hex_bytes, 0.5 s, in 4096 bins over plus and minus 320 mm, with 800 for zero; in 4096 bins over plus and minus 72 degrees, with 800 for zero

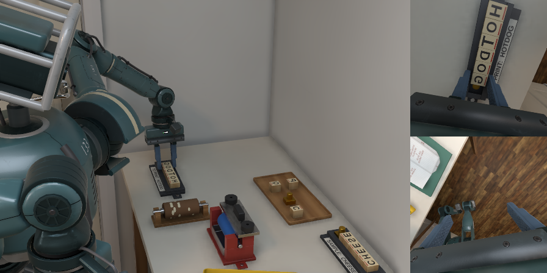R -149 499 493, 0 100 0, -43 0 -90, 110. L -117 799 1524, 5 99 -13, -96 1 -27, 34. Base. Camera 830, 0 42 91, 100 0 0

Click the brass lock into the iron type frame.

8008008008008008000008237E879C800800800AEA800800800
